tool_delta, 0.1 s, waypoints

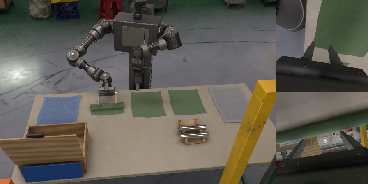R -192 1210 1368, 10 33 -94, 99 -1 11, 108. L 12 1181 1515, 0 100 0, 11 0 -99, 42. Base. Camera 1259, 1 63 78, 100 -1 0

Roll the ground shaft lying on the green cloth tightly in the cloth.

R508500491500499500500 L500500501500500500500 B499500500
